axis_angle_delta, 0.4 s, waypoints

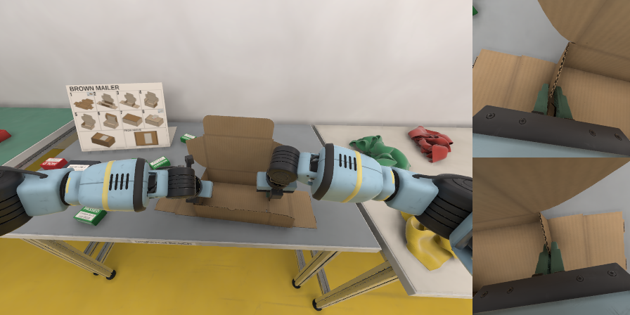R 542 -119 39, 28 -1 -96, -4 -100 -1, 2. L 568 123 21, 53 -6 -85, -12 -99 0, 13. Base. Head 0 42. Camera 197 0 518, 74 0 -67, 0 -100 0

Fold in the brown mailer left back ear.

right position: 0.1 0.0 0.0; rotation: 0.38 -0.92 -0.05 0.3; gripper: 0.0
left position: -0.1 0.0 -0.4; rotation: 0.17 -0.96 -0.21 0.6; gripper: 0.1
base: 0.0 0.0 0.0
